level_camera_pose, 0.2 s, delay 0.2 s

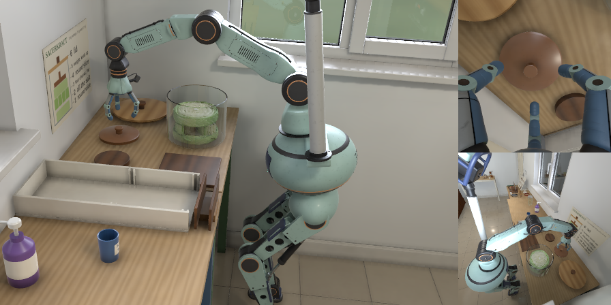R -371 833 1850, 1 100 0, 37 0 -93, 89, tips 0 -60 147, 42 24 147, -43 24 147. Base. Camera 924, 2 47 88, 100 -5 0
R407708712501600500537500407089t500500500i500500500m500500500 B500500500

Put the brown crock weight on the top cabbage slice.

R406712713500600500537500407065t500515500i489495500m511495500
